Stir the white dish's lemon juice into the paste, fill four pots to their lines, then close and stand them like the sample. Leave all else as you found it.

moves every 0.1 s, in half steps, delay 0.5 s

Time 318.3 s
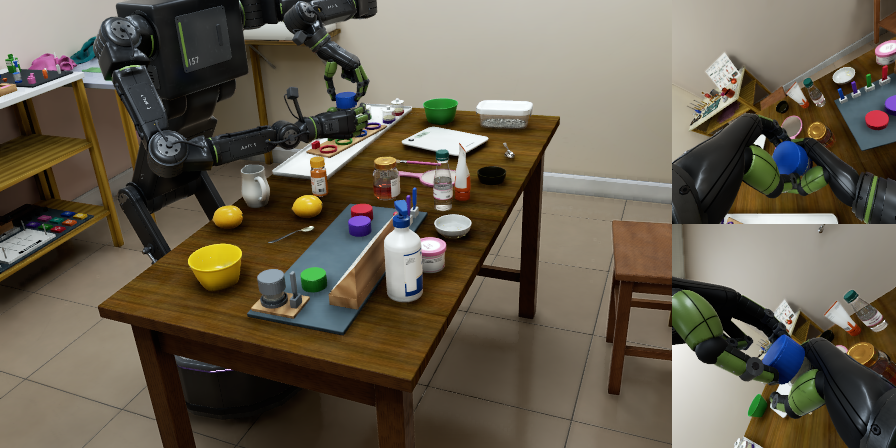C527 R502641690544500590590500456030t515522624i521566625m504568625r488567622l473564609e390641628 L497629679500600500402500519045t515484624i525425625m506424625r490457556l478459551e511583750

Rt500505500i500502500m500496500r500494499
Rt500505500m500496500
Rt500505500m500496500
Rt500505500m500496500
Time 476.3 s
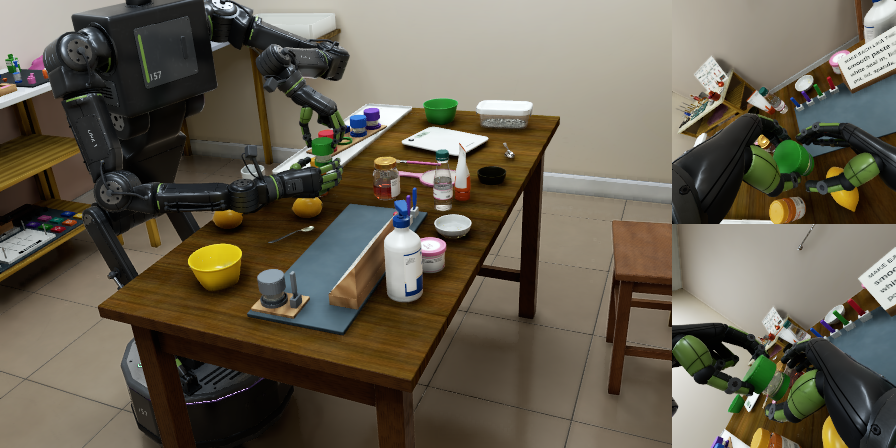C527 R479658640544500590590500456066t515506625i521587625m504587625r488587622l472588609e362655613 L481646645500600500402500519044t517484625i525424625m506425625r490457556l478458551e487616718

R499498506t500503499i500494500m500495500r500496500l500497500
R503498515l500497500
R507498525t500504500i500495500m500495500r500495500l500499499
R510500531t500506500i500495500m500495500r500495500
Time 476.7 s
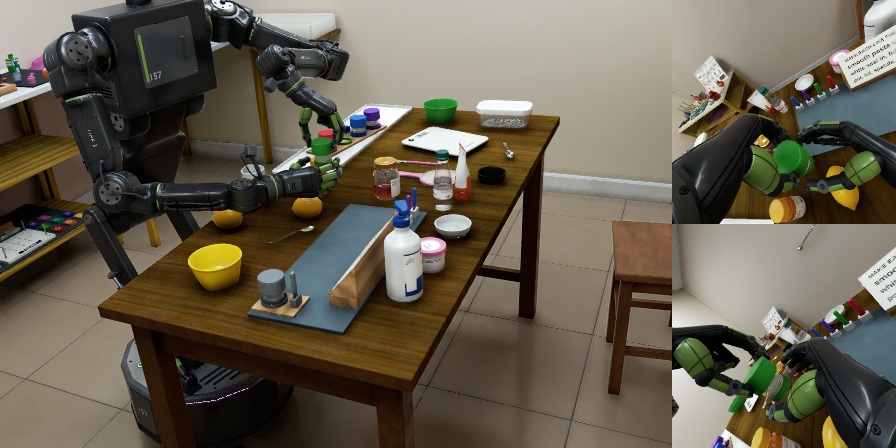C527 R479658640544500590590500456066t515506625i521587625m504587625r488587622l472588609e361655613 L481647646500600500402500519044t515484625i525424625m506425625r490457556l478458551e487616718

R513500538i500495500m500495500r500495500l499503498
R514498540t500505500i500495500m500495500r500495500l499507498
R513498538t500504500i500495500m500495500r500495500l499508498
R511500532t500504500i500495500m500495500r500495500
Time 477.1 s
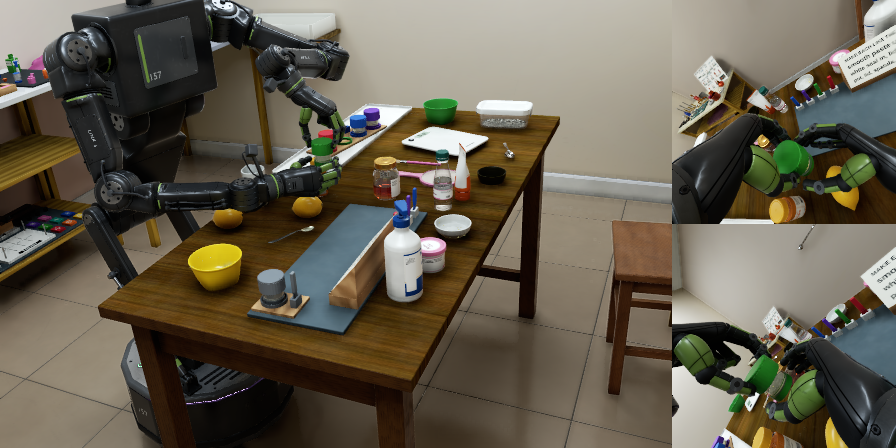C527 R480658642543500590590500457060t515508624i521582625m504583625r488584622l473584611e362656614 L481647646500600500402500519044t515484625i525424625m506425625r490457556l478458551e487616718

R508500526t500504500i500496500m500495500r500494500 Lt504463489m500519493
R505498519t500504500i500496500m500495500r500494500
Rt500504500i500496500m500495500r500494500
Rt500504500i500496500m500495500r500494500
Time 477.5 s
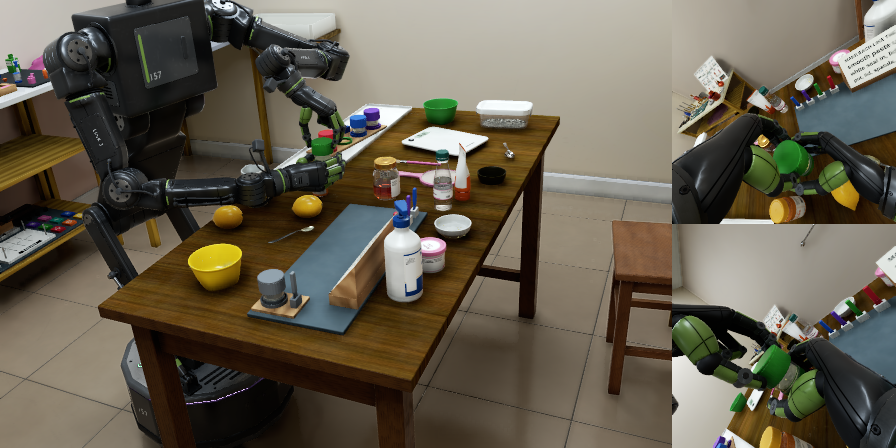C527 R483659650543500590590500456047t515515624i521576625m504577625r488577622l473585610e365656618 L481647646500600500402500519044t515484625i525424625m506425625r490457556l478458551e487616718

Rt500504500i500496500m500495500r500494500
Rt500504500i500496500m500495500r500494500
Rt500504500i500496500m500495500r500494500
Rt500504500i500496500m500495500r500494500
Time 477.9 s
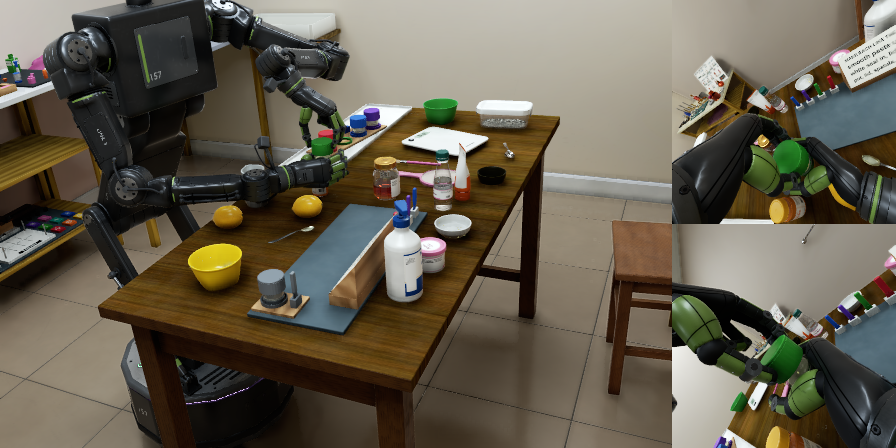C527 R485659655544500590590500456036t515519624i521570625m504570625r488570622l472590609e367656621 L481647646500600500402500519044t516484625i525424625m506425625r490457556l478458551e487616718

Rt500504500i500496500m500495500r500494499
Rt500504500i500495500m500495500r500494499
Rt499504500i500501500m500495500r500494500
R497498501t499504500i500502500m500495500
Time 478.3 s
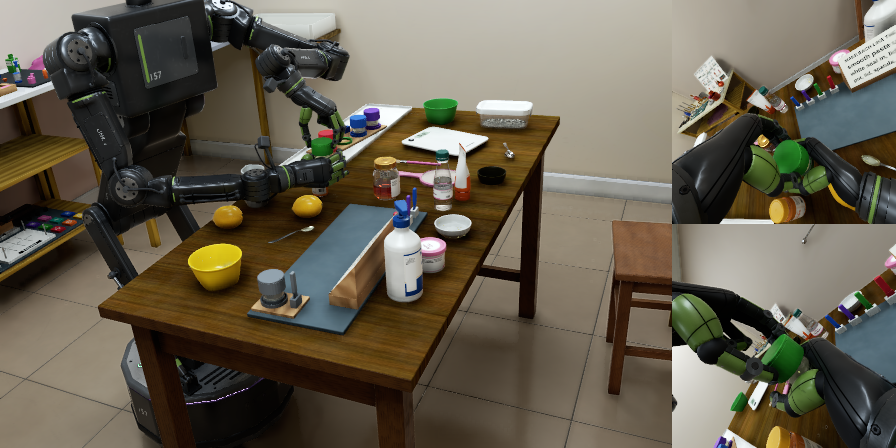C527 R485659655544500590590500456025t515524624i521565625m504564625r488563622l472590609e367656622 L481647646500600500402500519044t517484625i525424625m506426625r490457556l478458551e487616718

Rt500504500i500502500m500495500r500497500
Rt500504500m500495500
Rt500504500
Rt500504500
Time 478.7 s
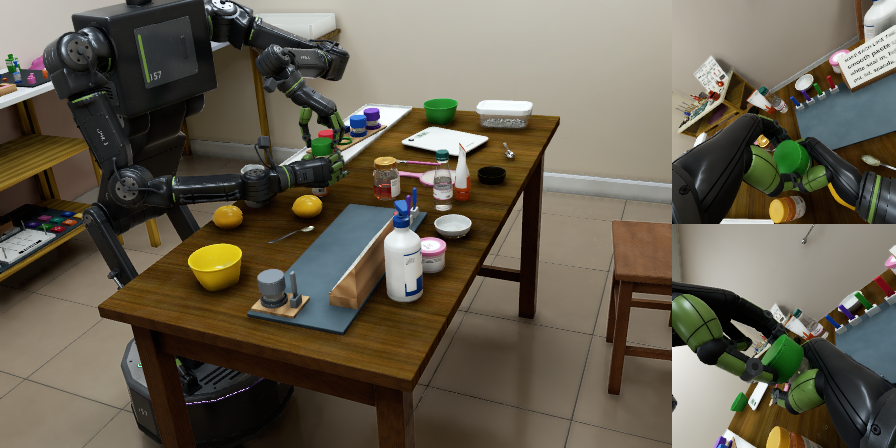C527 R485659655544500590590500456015t516529624i521560625m504558625r488555621l472590609e367656621 L481647646500600500402500519044t517484625i525424625m506426625r490457556l478458551e487616718

Rt500502499i500499499m500499499
Rt502522491i499487496m500494497l500499500
Rt505538478i499477490m501489493l500498501
Rt507542471i499474487m501487492l500497501
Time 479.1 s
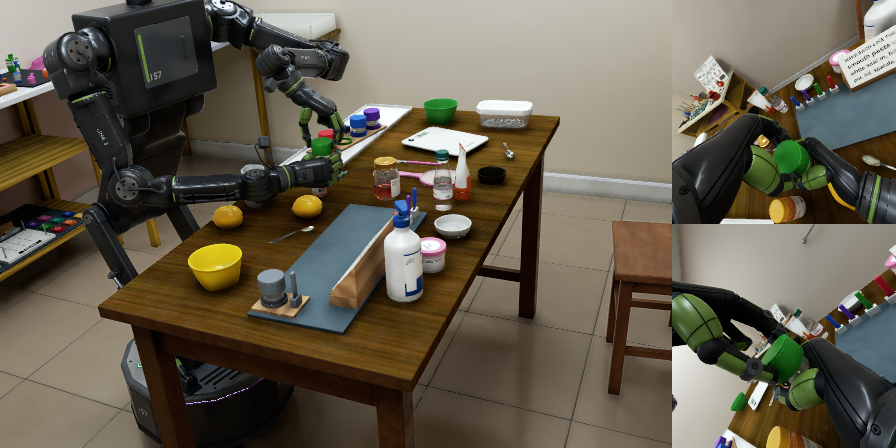C527 R485659655544500590590500456009t515533624i521562625m504552626r488551622l472590609e367656622 L481647646500600500402500519044t517484625i525424625m506426625r490457556l478458551e487616718

Rt506533477l500497501
Rt505530480l501498500
hold
Ri499476488r500499500
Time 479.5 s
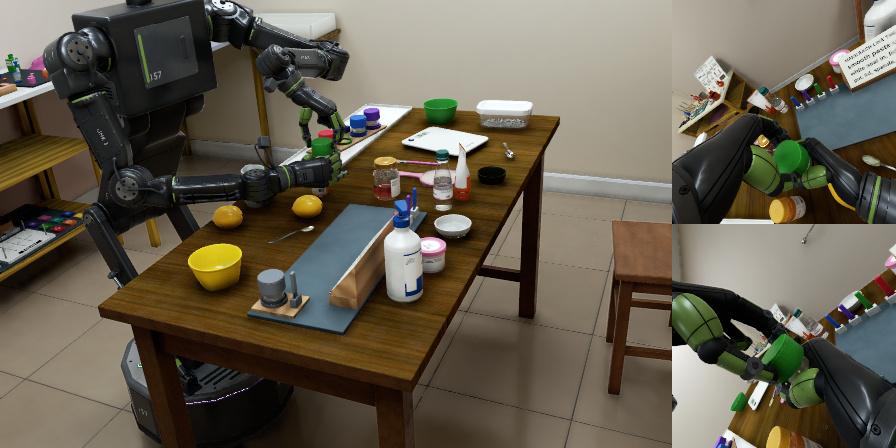C527 R485659655544500590590500456000t516544621i520556623m504548624r488551622l472589609e367656622 L481647646500600500402500519044t517484625i525424625m506426625r490457556l478458551e487616718

Rm500492495l500499500 Lt501463489
Ri499476487l500498500
hold
hold
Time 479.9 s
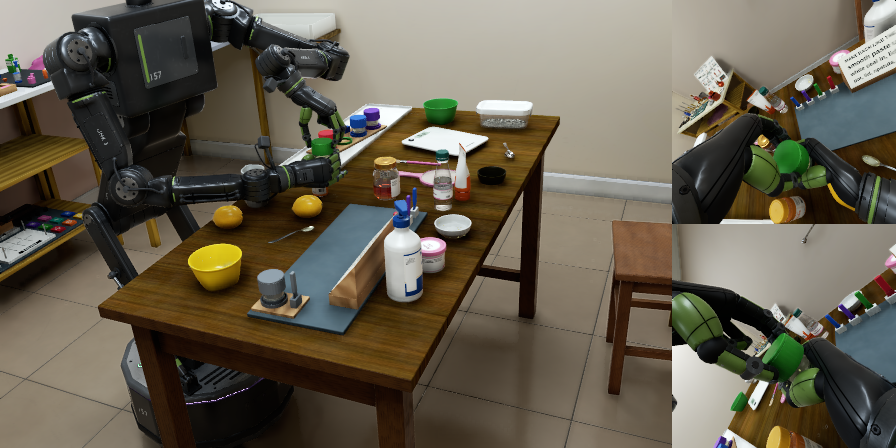C527 R485659655544500590590500456000t516549619i521555623m505543621r488551622l472586610e367656622 L481647646500600500402500519044t517484625i525424625m506426625r490457556l478458551e487616718

Ri499475487m500491495l500498500
hold
Rm501490494r500499500
hold
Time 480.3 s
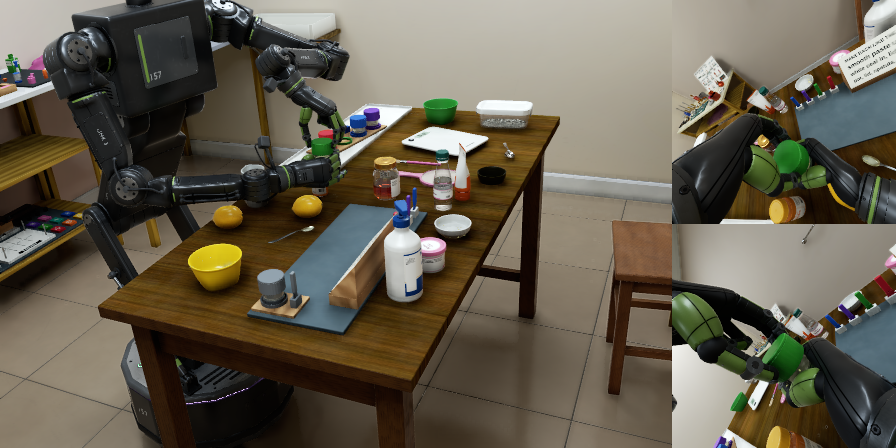C527 R485659655544500590590500456000t516549619i520555623m505543621r488550622l473584610e367656622 L481647645500600500402500519044t517484625i525424625m506426625r490457556l478458551e487616718

Rt504531480i499475486l500499500 L497498501500516500500t503454483i496523494m500523491
L497498501502540501500t503452482i496524494m500524491
L496498502502562501500t503452481i496525494
L496498502499580502500m500524490
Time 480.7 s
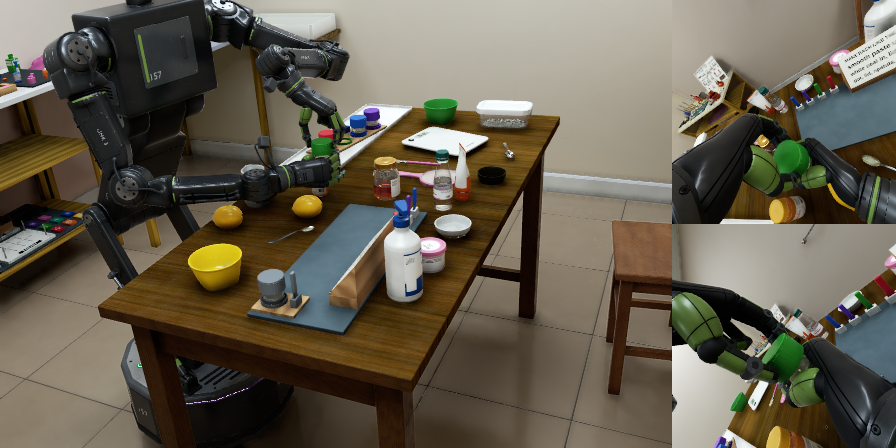C527 R485659655544500590590500456000t516549619i521555623m505542622r488550622l473582610e367656622 L481647646500600500402500519044t517484625i525424625m506426625r490457556l478458551e487616718

L496498502499592502500
Rt504530481i499474485r500499500l500499500 L496498502499594502500e500460581
L497498501499594502500
L497498501499594502500
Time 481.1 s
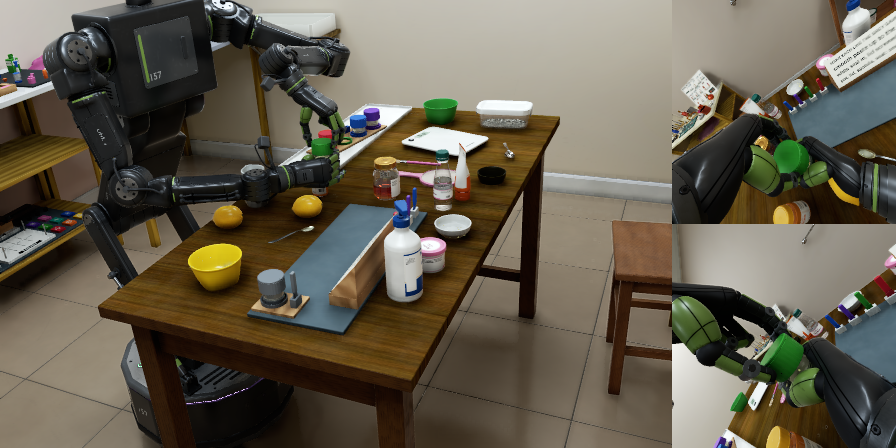C527 R485659655544500590590500456000t516549619i521555623m505540620r488549622l473581610e367656622 L481647645500600500407500537044t517484625i525424625m506425625r490457556l478458551e488615722

L499498502499592502500
L499498502499590502500
L499498502500590500500
Rt504529482l500499500 L499496502502592501500
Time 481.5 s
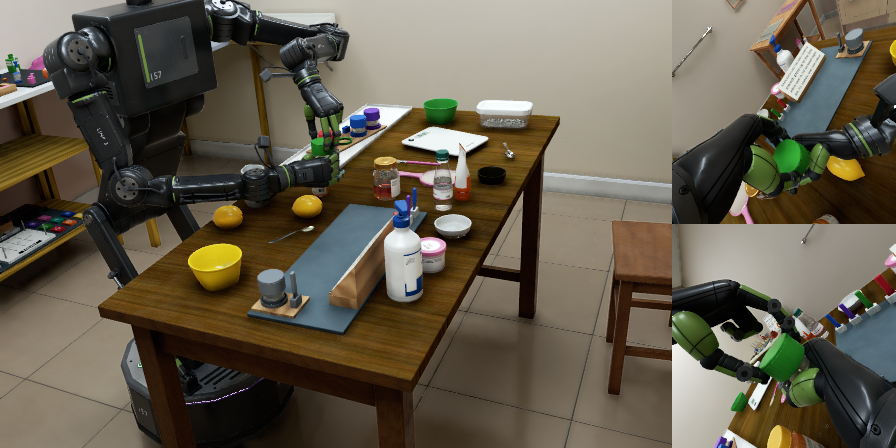C527 R485659656544500590590500456000t516549619i521555623m505538619r488549622l473581610e367656622 L481647646500600500449500586044t517483625i525424626m506425625r490457556l478458551e488608739

L499496502502594501500
L499496502500596500500
Rm501494496l500499500 L499496502501594498500
L499496502503594499500e509498413
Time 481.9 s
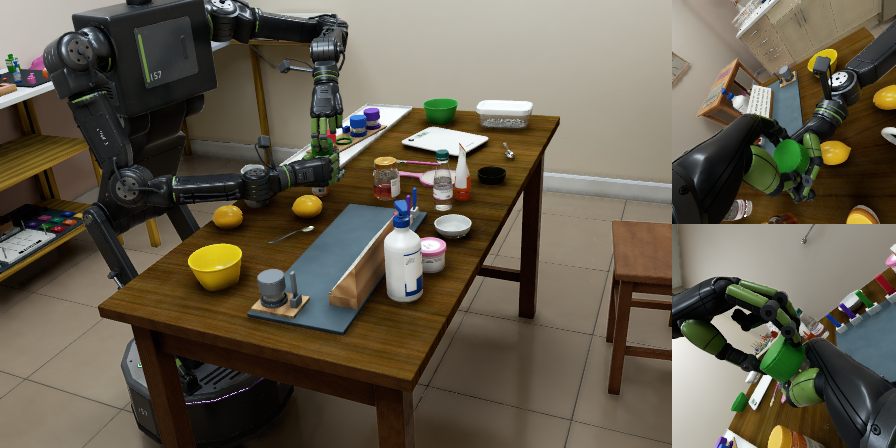C527 R485659656544500590590500456000t516549619i521555623m505538619r488548622l473580610e367656622 L481647645500600499514501599044t517483625i525423626m506425625r490457556l478458551e488603745

L499496502503580499500
Rt503529483i498474485l500499500 L501496503501558498500
L500496504502542497500
L500496504502538497500t499453482i497527493
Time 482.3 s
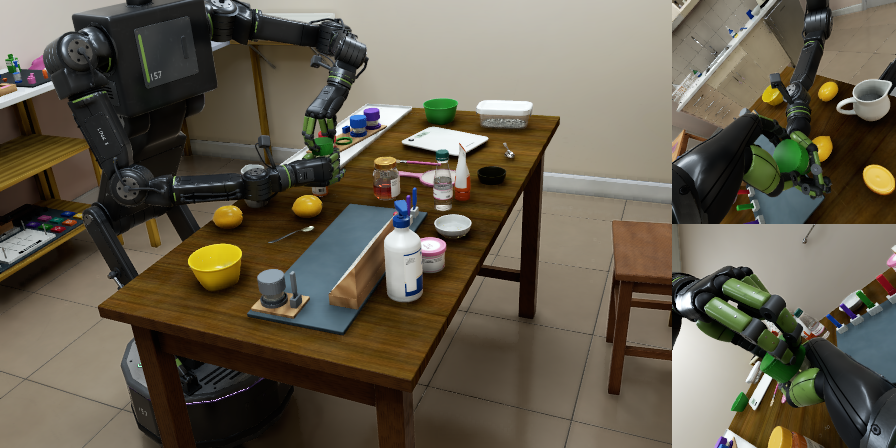C527 R485659656544500590590500456000t516549619i521555623m505538619r488548622l473580610e367656622 L481647645500600499574501568044t517483625i525423626m506424625r490457556l478458551e490604735

L500496504502540497500
Rm501493495l500499500 L501498503502540497500t496454482
L501498503502536497500
L501498503502526497500t494453481
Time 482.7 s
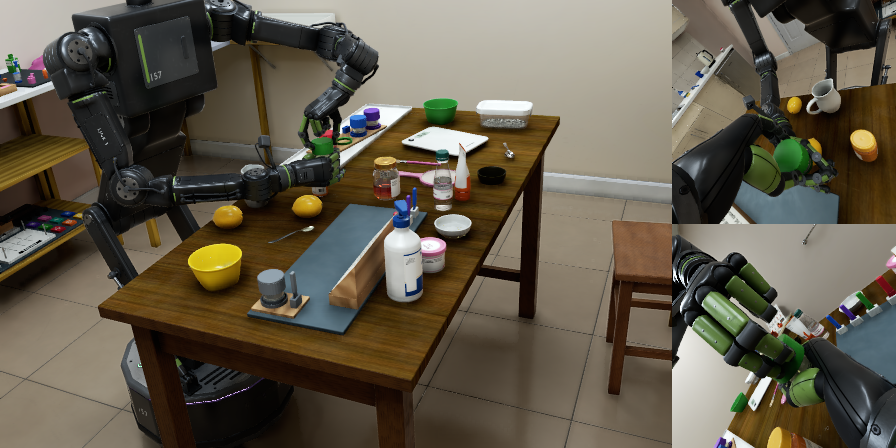C527 R486659656544500590590499456000t516549619i522555623m505538619r488548622l472578610e367656622 L481647645499600499597502524044t520483625i525423626m505425624r490457556l478458551e491605720

L502498504502520497500
L501496505502518497500
L502496504502516497500t492454481
Ri497473485l500499500 L501498503502516497500
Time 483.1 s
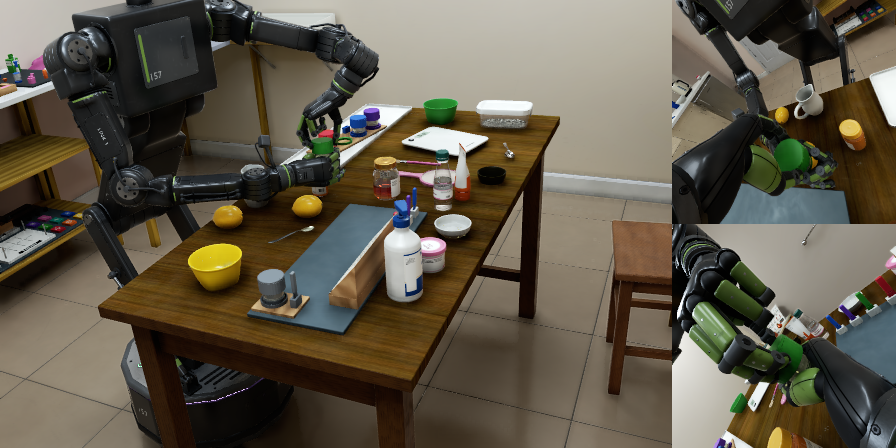C527 R486659656544500590590499456000t515549619i522555623m505538619r488548622l472578610e367656622 L481647645499600499600501501044t522483625i525423626m505426624r490457556l478458551e491604713

L501498503502518497500e502484485
L501498503502518497500
R497498501500500500500t504528483i497472484m501493494l500498500 L497498501500500500500t491453481
R497498501 L497498501
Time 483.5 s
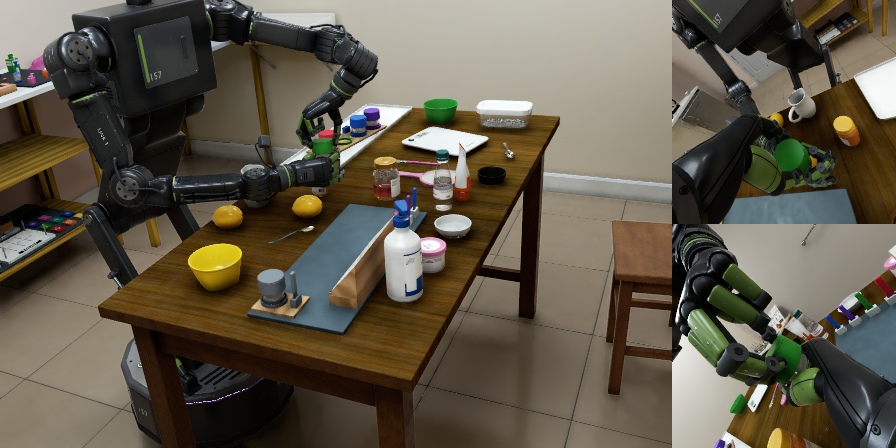C527 R486659656545500589589500455000t515549619i522555623m505537618r488548622l472577610e367656622 L481647645498600499599501487044t522483625i525423626m505426624r490457556l478458551e491604710

Lt490453481
Rl500498500
hold
hold
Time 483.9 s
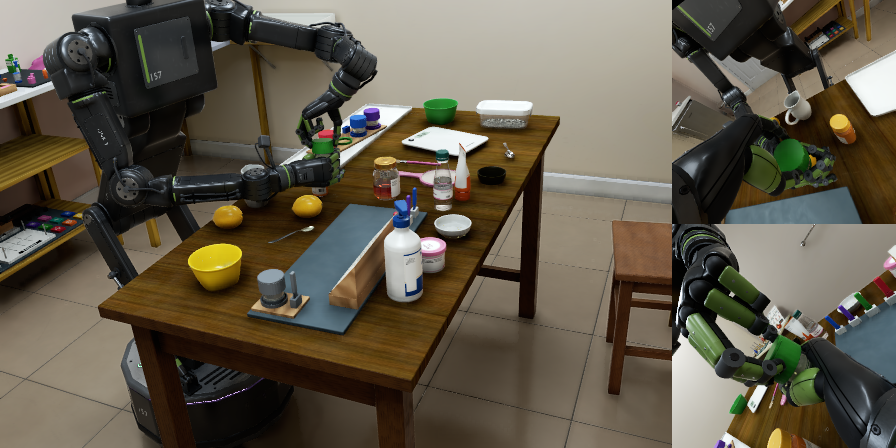C527 R486659655545500589589500455000t515549619i522555623m505537618r488548622l472577610e367656622 L481647645498600499598502479044t522483625i525423626m505426624r490457556l478458551e491602708

Rl500497500
hold
hold
Rt504526485i497475486m501494496l501497499 Lt490454481i497525493m501524491
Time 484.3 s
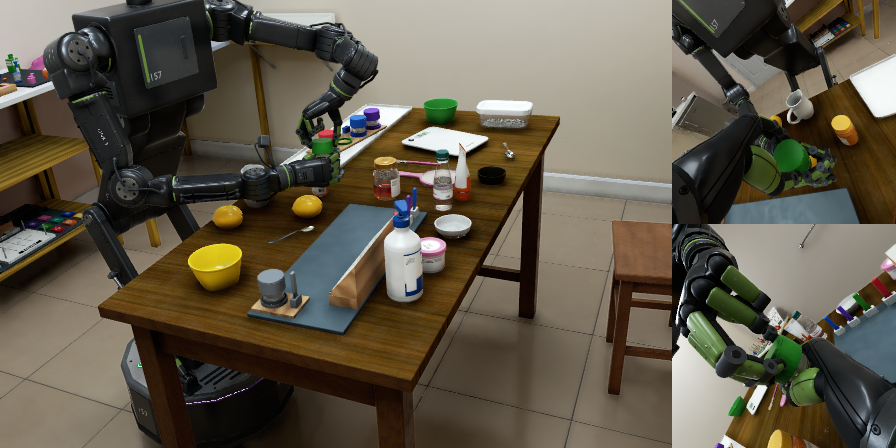C527 R486659655547500588588500453000t515549619i522554623m505537618r488548622l472574610e367657623 L481647645498600499598502483044t519483625i525423626m505426624r490457556l478458551e491603709

Rt502512494i498488495m500497498l500499500 Lt488460486i497522495m501521494
Rt500499500i500501500m500501500l500502500 Lt487464488i498520496m501518495
Rt500498500i500502500m500503500r500503500l500505501 Lt487468490i498518496m501517495
Rt499496500i501503500m500505500r500505500l500506500 Lt494472492i498516497m501517495
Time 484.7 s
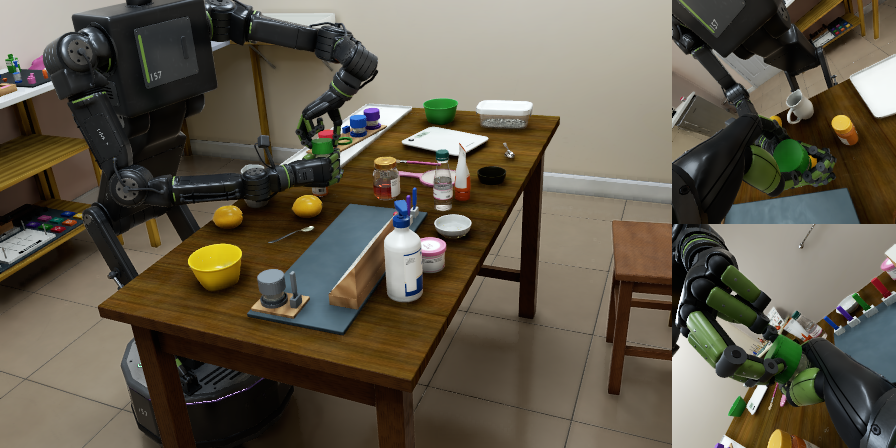C527 R486659655547500588588500453000t515549619i522554623m505537618r488548622l472571610e367657623 L481647645498600499598502483044t519483625i525423626m505426624r490457556l478458551e491603709

Rt498484503i500511501m499520504r500517500l500510500 Lt504475495i497513498m501518495
Rt498477505i500514501m499528505r500514500l500505499 Lt509476496i497511498
Ri499515501m499523505r500510500l500499500 Lt510476496
Rt499491502i499511500m499512503r500506500l500494500 Lt510475495i497510498m499517495
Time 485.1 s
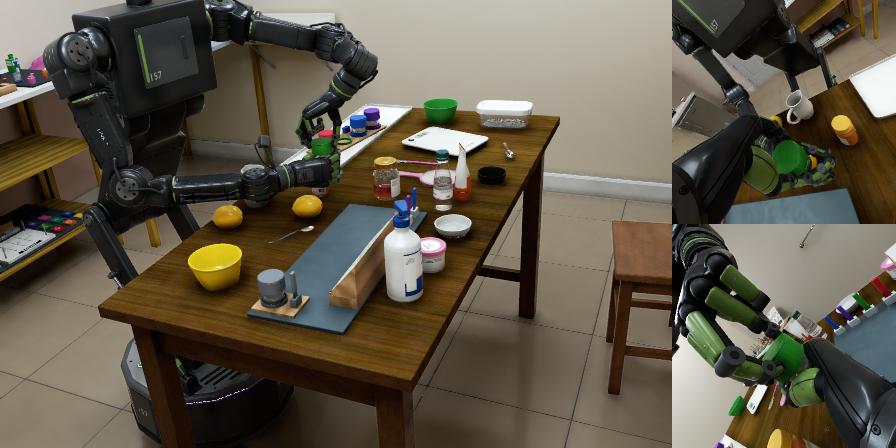C527 R486659656546500589589500454000t516548619i522557624m505538618r488548622l472571609e367657623 L481647645498600499598502482044t507482624i526424626m506423626r490457556l478458551e491603709

Rt500499501i498507500m500503502l500492500 Lm498516495
Ri499499501l500494500 Lt507474495m498515495
Ri500492501 Lt506475495
Ri501489500 Lt506474495i497511498
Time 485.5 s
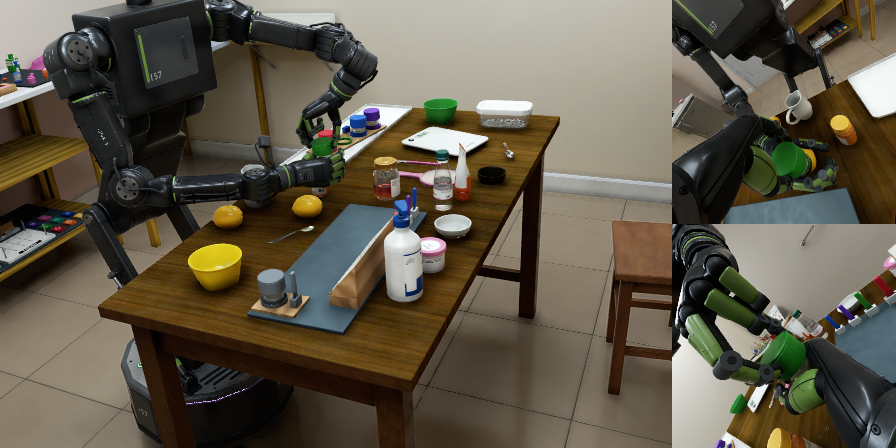C527 R486659656545500589589500455020t515531623i522571625m504561622r488564621l472579609e367656622 L481647645498600499598502481044t505484624i526426626m508423626r490457556l478458551e491602709

hold
Rt500499500i500495499
Ri500497500
Lt505474495
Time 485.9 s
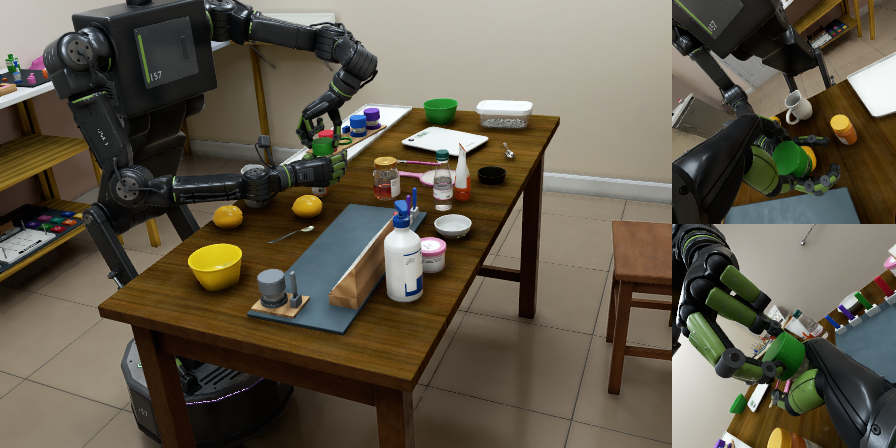C527 R486659656545500589589500455031t515527624i520577626m504567625r488568622l472571609e367656622 L481647645498600499598502481045t511485624i526425626m506424625r490457556l478458551e491602709

Ri500498500
hold
Ri500499500
Rt500498500i500503500m500503500r500502500l500502500
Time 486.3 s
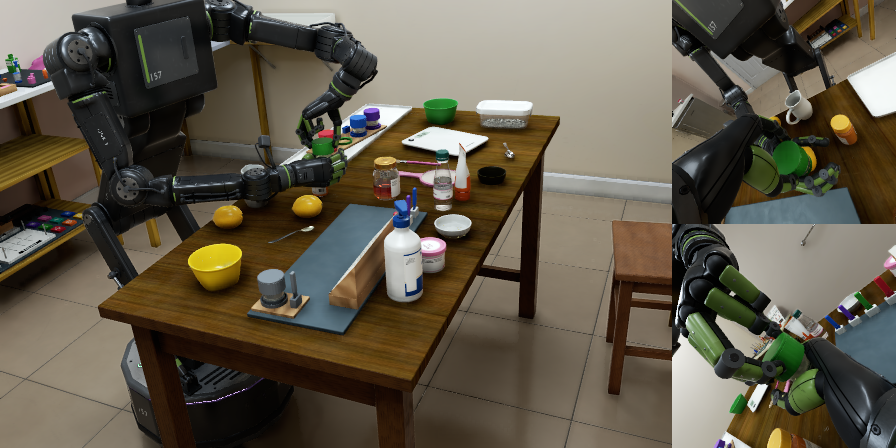C527 R486659656545500589589500455026t515527624i521568625m504567625r488568622l472570610e367656622 L481647645498600499598502481045t513485625i525425626m506425625r490457556l478458551e491602709

Rt500486500i500517500m500515500r500514500l500514500 L497488501
Rt500481500i500525499m500520500r500515501l501516500 L497478501
Rt500484500i500519499m500515500r500515500 L501466505500496500500
Ri500507500 L508460514500490500500e510470519
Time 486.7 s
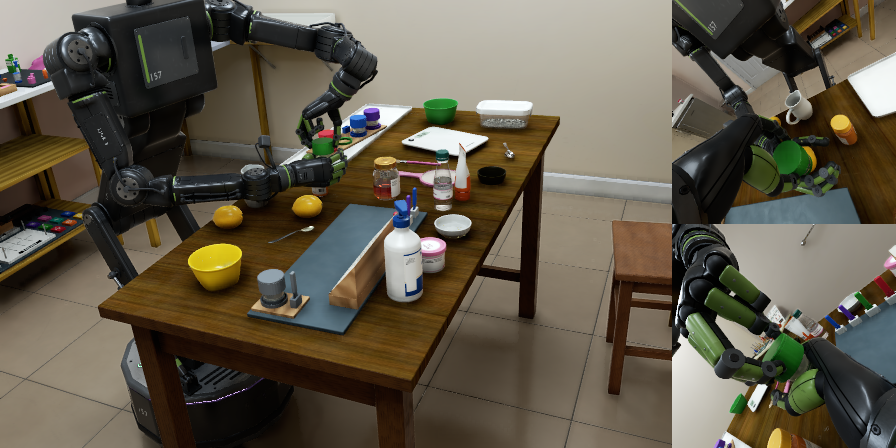C527 R486659656545500589589500455026t515526624i521566625m504567625r488568622l472570610e367656622 L481647645498600499598502481045t515485625i525425626m506425625r490457556l478458551e491602709

Ri500499500l500503500 L522462534500476500500e513468549
L539470553501460498500e510478578
R494498494l500502500 L554482575501444498500e504490604
R488496484 L563492590500432500500e494492626
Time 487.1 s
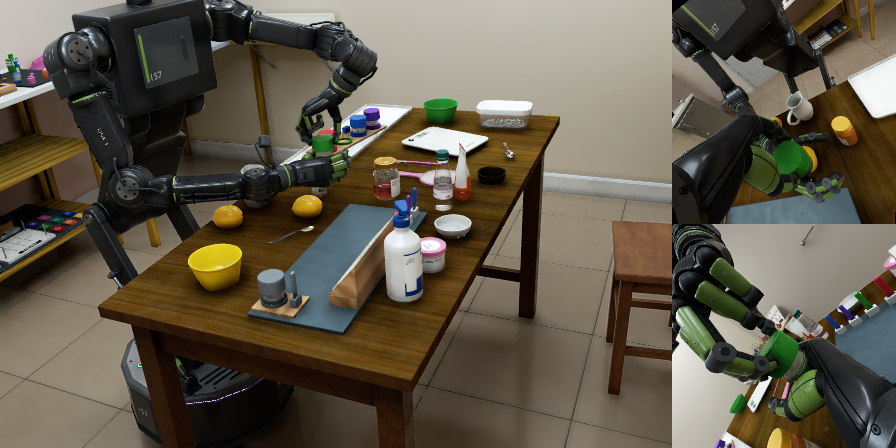C527 R486659656545500589589500455051t515515624i521582625m504581625r488580622l472583610e367656622 L481645645498600499598502481045t516485625i525425626m506426625r490457556l478458551e491602709

R481498468 L565502600500428500500
R477498456 L561508602502430501500
R468496447 L553512605503432499500
R461492440500504500500 L544518608501434498500
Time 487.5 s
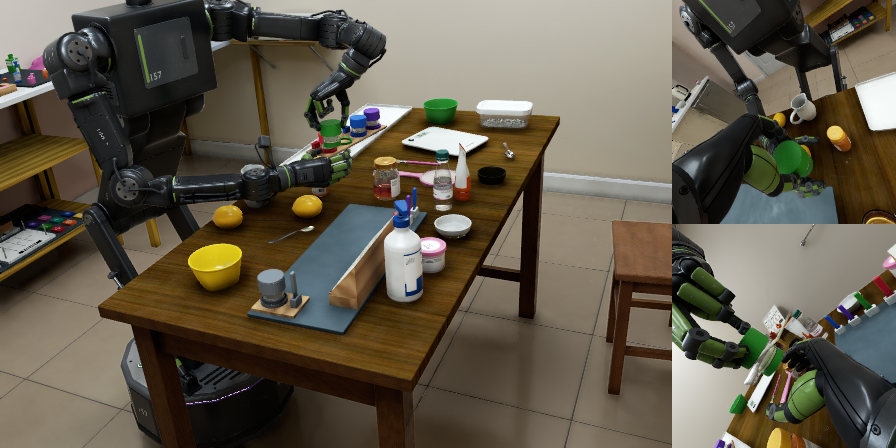C527 R486659655545500589589500455066t515506624i521588625m504587625r488587622l472589609e367656622 L488637654499600499600501503045t516485625i525425626m506426625r490457556l478458551e493596719

R448486438497508501500 L534522612501436498500
R436478435496512502500 L527524617500438500500
R423472433495518504500e413480435 L515524617500440500500
R412470428493522505500e398464420 L505524619501442498500t501474494i497513497m500512497
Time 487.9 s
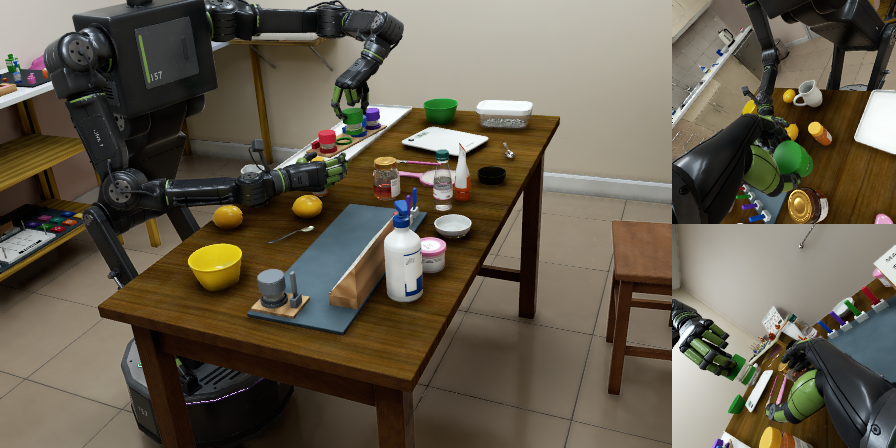C527 R482659648545500589589500455066t515506624i521587625m504587625r488587622l473588610e364657619 L502639676499600499584501554045t516485625i525425626m506426625r490457556l478458551e490595747

R419474439494520503500e412456428 L496518599501454498500
R440482456496516502500 L492514574502466501500
R454490464498512503500 L492512558502474501500
R457490466497510501500e450484490 L491514555500476500500e460478525
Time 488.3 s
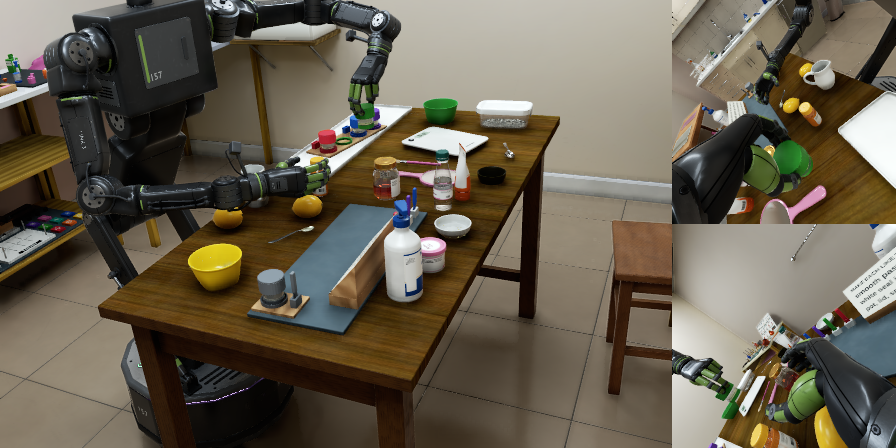C527 R473656636550502587587500450066t515506624i521587625m504587625r488587622l473588610e352656610 L509643697500600499555501583045t516485625i525425626m506426625r490457556l478458551e477589771

R447488460496514502500e433510535 L486516564500472500500
R423488446495520504500e411508555 L474524589500462500500
R404490430494524506500e398490549 L459530606503456499500
R398492425493526508500e398474540 L451536608503454499500
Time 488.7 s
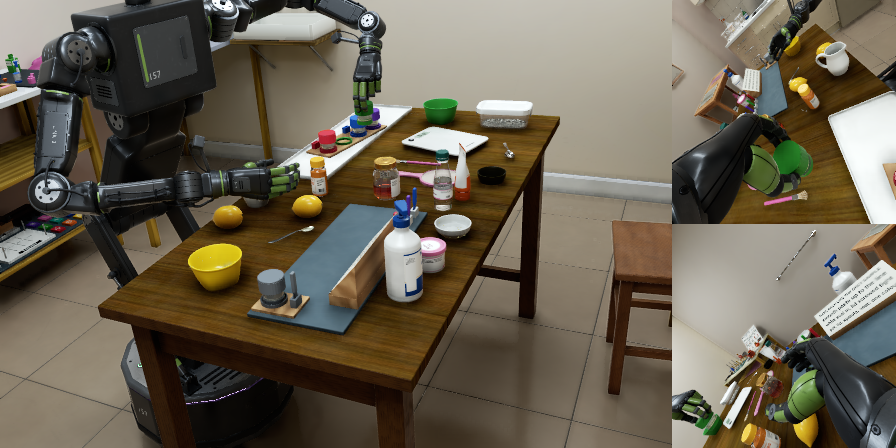C527 R456651622563508577577500437066t515506624i521587625m504587625r488587622l473588610e333647594 L509648720500600499520501598045t516485625i524424626m505425625r490457556l478458551e463577785

R401496424495526509500 L451540601500456500500e424488528
R404502426495526509500 L453542593500460500500e417518531
R409508429495526509500 L460544576502466501500e428528525
R415514432496524507500 L471546555502476501500e454528515
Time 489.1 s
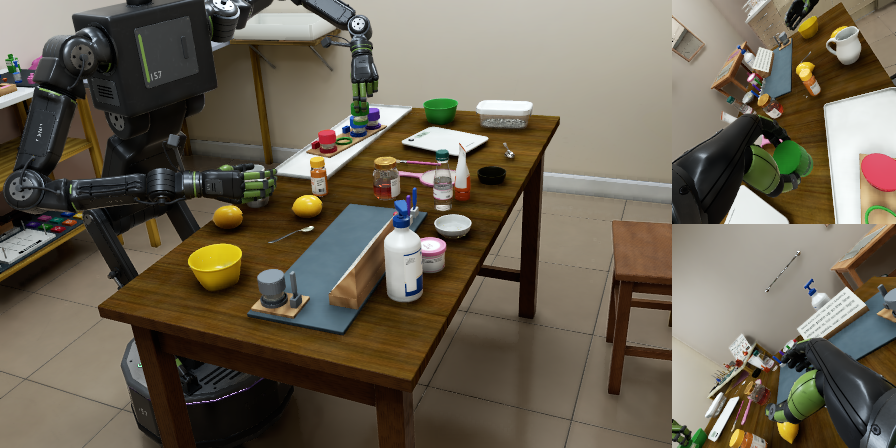C527 R445650614570512570571500429066t515506624i521587625m504587625r488587622l473588610e319645598 L506653733500600499500501600045t515485625i524424625m505425625r490457556l478458551e452570791

R427518439497522505500 L481542533502484501500e473530510
R448514454497516505500 L492532514e490530506
R469510470498510503500 L499522502
R486506485 L501510498
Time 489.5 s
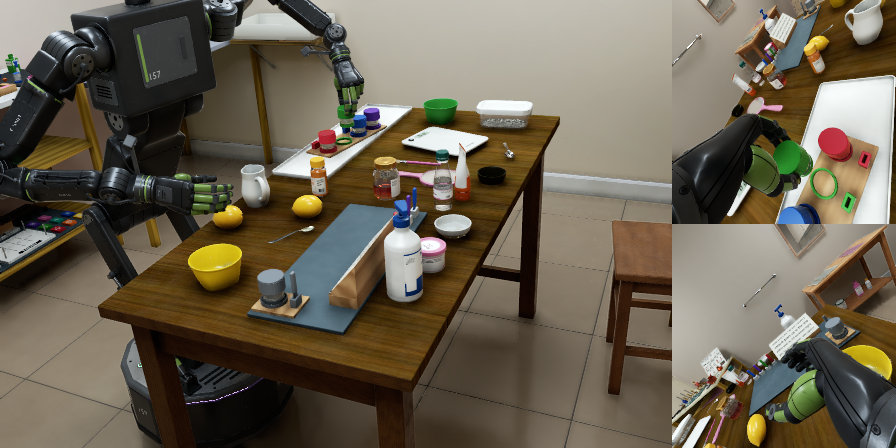C527 R424649597581520555556500417066t515506624i521587625m504587625r488587622l473588610e298638605 L496661755500600499468501595045t515485625i524424625m505425625r490457556l478458551e435568797

R495504493
hold
hold
hold
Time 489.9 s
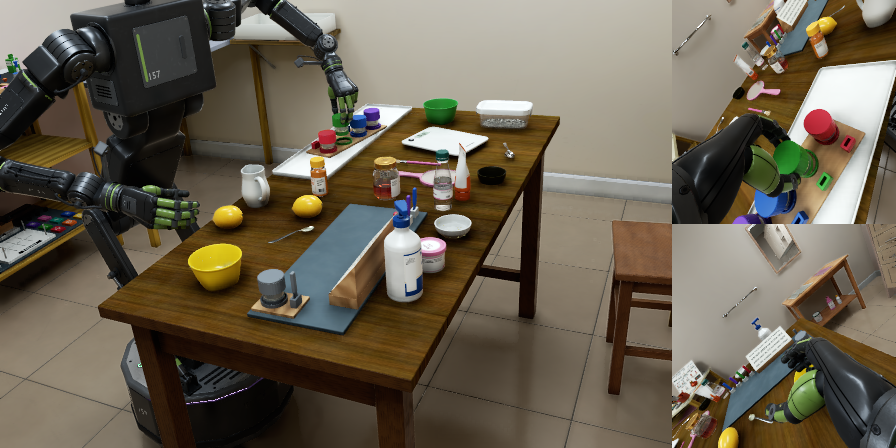C527 R408652585588526541542500409066t515506624i521587625m504587625r488587622l473588610e286627608 L491671764500600500456500590045t515485625i524424625m505425625r490457556l478458551e428575800

hold
hold
R503502495 L503498495
hold
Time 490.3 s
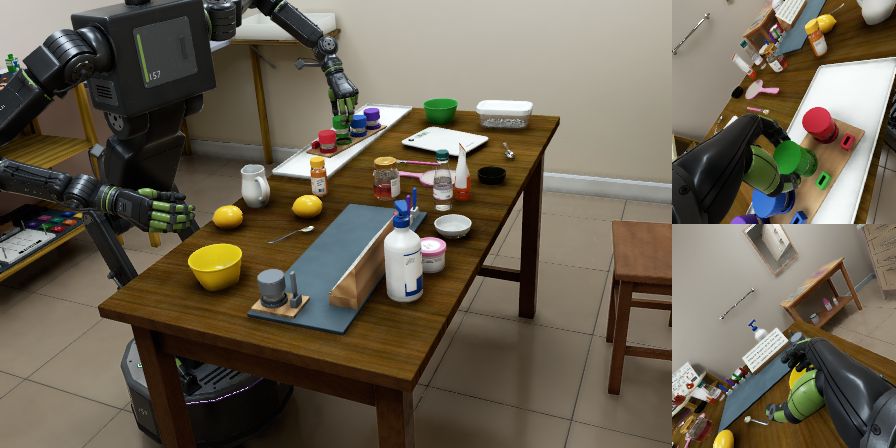C527 R407653583588526540541500409066t515506624i521587625m504587625r488587622l473588610e284625607 L492672764500600500456500590045t515485625i524424625m505425625r490457556l478458551e429576800

L503498495
R501500498
L501498498
hold
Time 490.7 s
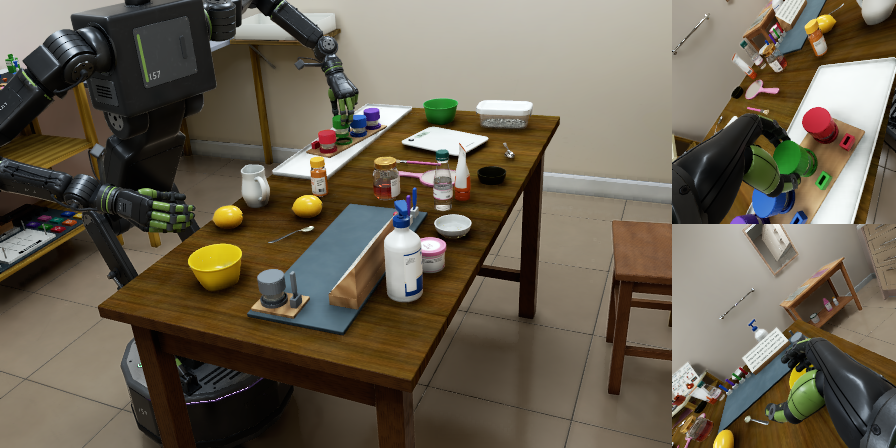C527 R407653583588526540541500409066t515506624i521587625m504587625r488587622l473588610e284625607 L491672764500600500456500590045t515485625i524424625m505425625r490457556l478458551e429575800

hold
hold
hold
hold
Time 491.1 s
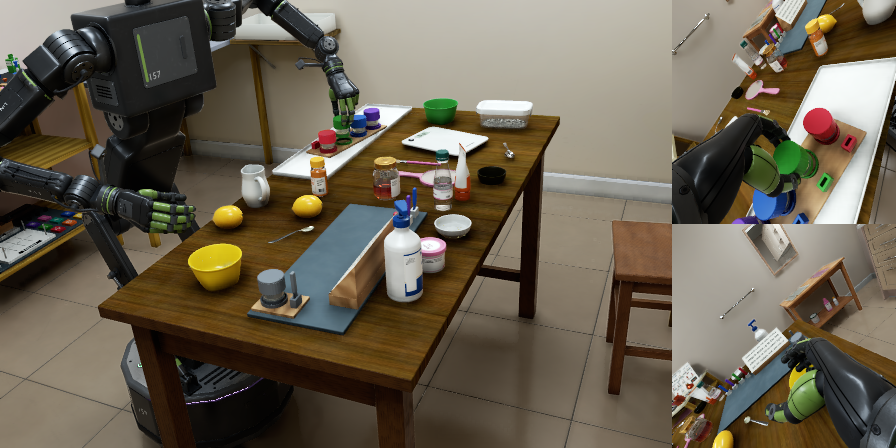C527 R407653583588526540541500409066t515506624i521587625m504587625r488587622l473588610e285626607 L492672763500600500456500590045t516485625i524424625m505425625r490457556l478458551e429576800

L500504496
L500508496
L501508494
L503508495
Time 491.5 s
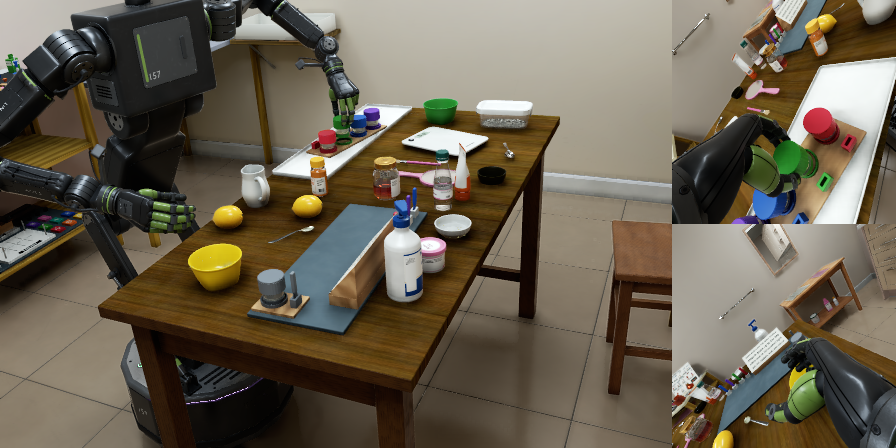C527 R407653583588526540541500409066t515506624i521587625m504587625r488587622l473588610e285626607 L492672764500600500456500590045t516485625i524424625m505425625r490457556l478458551e429576800

L503510495
L505508496
L505508496
L504510498
